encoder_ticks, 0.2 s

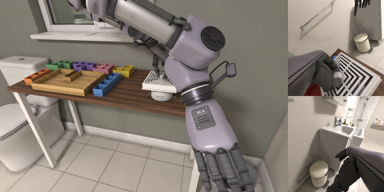R joints 38 -17 22 113 48 -52, 606 -69 133, 41 15 -90, 35 -94 0, 96, tips 15 -12 123, 26 105 124, 5 106 125, -16 106 122, -40 102 103. L joints -27 12 98 15 -34 -6, 302 327 115, 0 0 -100, -100 9 0, 15, tips 15 -32 124, 22 -61 126, 5 -62 125, -12 -40 58, -27 -38 53. Torso joints 774. Base. Camera 553 -344 427, -40 76 -51, 90 44 -3
2484,1854,2293,3333,2598,1455,96,15,-12,123,26,105,124,5,106,125,-16,106,122,-40,102,103,1745,2180,3164,2217,1659,1980,15,15,-32,124,22,-61,126,5,-62,125,-12,-40,58,-27,-38,53,774,0,0,2048

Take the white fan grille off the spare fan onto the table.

2484,1854,2292,3333,2598,1455,96,15,-12,123,26,105,124,5,106,125,-16,106,122,-40,102,103,1744,2182,3168,2216,1655,1983,0,19,-62,110,20,-43,119,5,-47,118,-11,-41,57,-27,-38,52,774,0,0,2048
